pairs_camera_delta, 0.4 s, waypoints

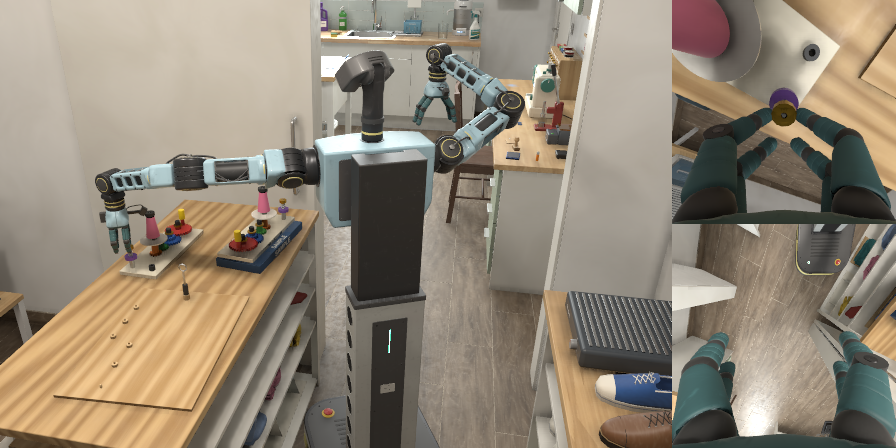R 345 -367 2100, 1 90 43, -97 11 -21, 112, tips 19 -66 131, 19 66 131, -19 66 131, -19 -66 131. L -674 71 1897, 0 90 43, 28 42 -87, 21, tips 19 19 131, 19 -18 131, -19 -15 130, -19 15 130. Base. Camera 979, -1 -90 -43

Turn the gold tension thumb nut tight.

R: position x=+0 y=+0 z=+0 | L: position x=+1 y=-5 z=+13 rotation rx=+0.2 ry=+39.9 rz=+19.0 grip=-17 thumb thumb_x=+0 thumb_y=-17 thumb_z=-7 index index_x=+0 index_y=+25 index_z=-11 middle middle_x=+0 middle_y=+19 middle_z=-9 ring ring_x=+0 ring_y=-19 ring_z=-9
